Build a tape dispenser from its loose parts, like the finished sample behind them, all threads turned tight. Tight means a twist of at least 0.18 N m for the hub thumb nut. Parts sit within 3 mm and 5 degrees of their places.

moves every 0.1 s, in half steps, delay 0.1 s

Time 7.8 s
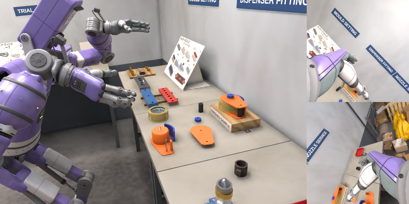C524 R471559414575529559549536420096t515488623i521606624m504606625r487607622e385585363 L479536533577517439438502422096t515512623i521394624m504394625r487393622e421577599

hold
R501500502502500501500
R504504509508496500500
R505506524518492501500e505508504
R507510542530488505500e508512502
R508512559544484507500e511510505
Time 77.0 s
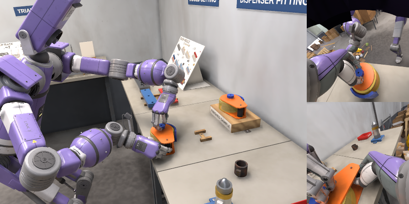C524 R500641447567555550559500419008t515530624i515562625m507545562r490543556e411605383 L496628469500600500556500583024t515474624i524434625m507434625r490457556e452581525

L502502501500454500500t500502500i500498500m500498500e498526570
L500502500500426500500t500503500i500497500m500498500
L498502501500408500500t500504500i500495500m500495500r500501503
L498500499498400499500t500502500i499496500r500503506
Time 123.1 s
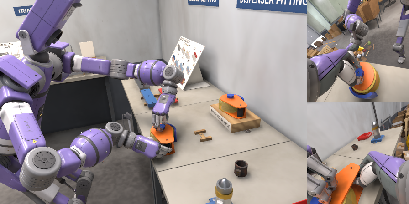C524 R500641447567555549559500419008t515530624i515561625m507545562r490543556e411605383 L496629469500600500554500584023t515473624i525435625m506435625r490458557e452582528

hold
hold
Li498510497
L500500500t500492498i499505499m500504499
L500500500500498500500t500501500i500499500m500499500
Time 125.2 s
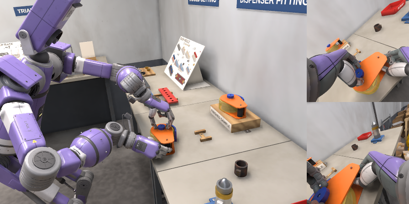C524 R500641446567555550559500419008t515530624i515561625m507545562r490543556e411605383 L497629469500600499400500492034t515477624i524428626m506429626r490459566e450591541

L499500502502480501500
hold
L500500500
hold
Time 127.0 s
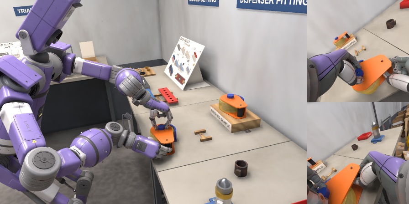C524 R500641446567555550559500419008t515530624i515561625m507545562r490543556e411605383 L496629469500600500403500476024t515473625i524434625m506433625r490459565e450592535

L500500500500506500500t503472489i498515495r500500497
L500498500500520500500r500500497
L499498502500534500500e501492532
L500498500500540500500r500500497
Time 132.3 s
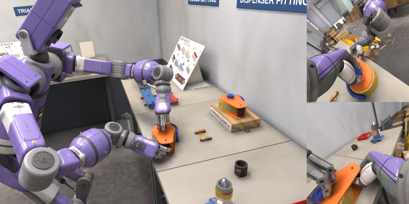C524 R500641446567555549559500419008t515530624i515561625m507545562r490543556e410605382 L497629469501600499508501600020t515471624i523438625m505434625r489457556e450587545

Rt501503499i501497499 Lt498494498i500502499m500503499
Rt500499500i500501500 Lt500501500i500499500m500499500
Rt500499500i500501500 Lt500501500i500498500m500498500
Rt500498500i500501500 Lt499501500i500498500m500498500
Rt500498500i500502500 Lt499501500i500497500m500498500
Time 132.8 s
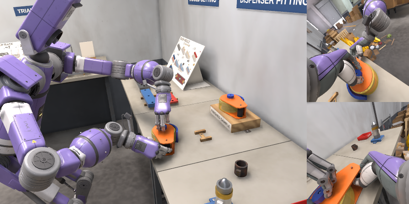C524 R500641446567555550559500419011t514529624i515564626m507545562r490543556e410605383 L496629469501600499509501600024t516473624i524437625m505432626r489457556e450588545

Rt501494500i500506500m500500502r500499502 Lt499507500i500493501m501494500r500501502
Rt501496500m500497504r500499505 Lt499510500i500490501m501492500r500501505
Rm500499508r500499505 Lt500507500m501495500
Rm500499509r500499506 Lt500503500r501501506
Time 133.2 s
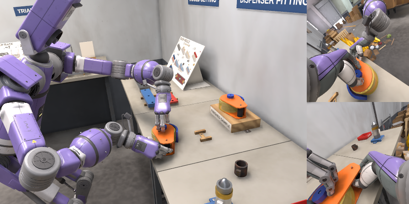C524 R500641446567555550559500419017t515524624i515569626m507544564r490542558e410605383 L496629469501600499509500600036t515479624i524430625m506427626r489458558e450587545

Rr500499505 Li500498500r501501505
Rm500500502r500499504 Lr501501504
R495500496m500501502 L500492500r500501503
R479498486 L499466502
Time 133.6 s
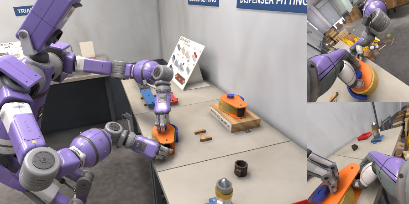C524 R500641446567555550559500419018t515524624i515570626m507543573r490541565e410605383 L496629469501600500509500600042t515482624i524425626m506425626r490459565e450587545

R463492470r500500501 L497442510500496500500
R453486453 L485436529500484500500
R455480441 L475448549500474500500
R464472431 L468462566500466500500e478488596
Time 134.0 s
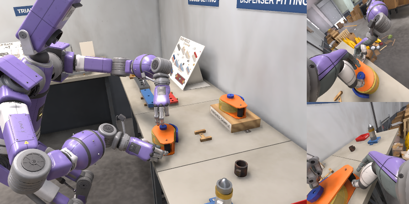C524 R494640441567555550559500419019t515523624i515570626m507544574r490540566e405602377 L495619471501600500505500600042t515482624i524425626m506425626r490460566e451584549

R475468430 L466476565500464500500
R479468429 L467484563499464502500
R481470436 L470486560499468502500
R486476450 L475488549499474502500
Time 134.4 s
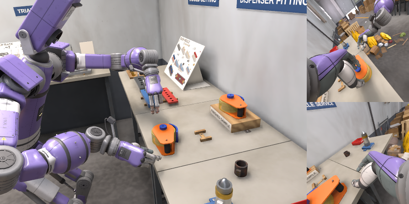C524 R487634426567555549559500419019t515523624i515570626m507544574r490540566e393591368 L489613484501600500480501598042t515482624i524425626m506425626r490460566e445582567

R491484466 L484492533500482500500
R497492482 L494496515
L499498504
R500502500
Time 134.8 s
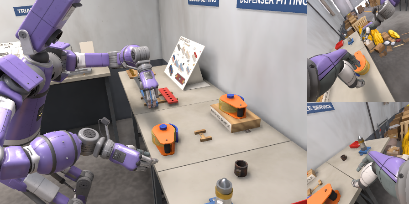C524 R485630418567555550559500419019t515523624i515570626m507544574r490540566e387585364 L485611492502600500466501594042t515482624i524425626m506425626r490460566e441582576

hold
hold
hold
hold
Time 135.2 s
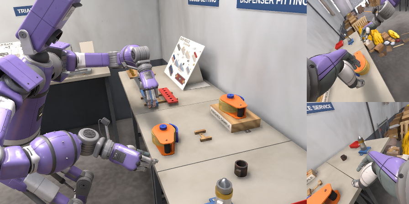C524 R485630418567555550559500419019t515523624i515570626m507544574r490540566e387585364 L485611492501600500467501594042t515482624i524425626m506425626r490460566e441582576

hold
hold
hold
hold
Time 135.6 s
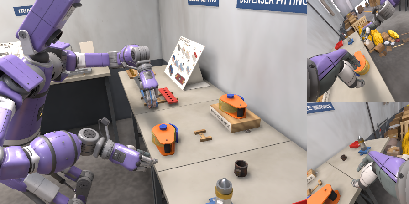C524 R485630418567555550559500419019t515523624i515570626m507544574r490540566e387585364 L485611492501600500467501594042t515482624i524425626m506425626r490460566e441582576

done
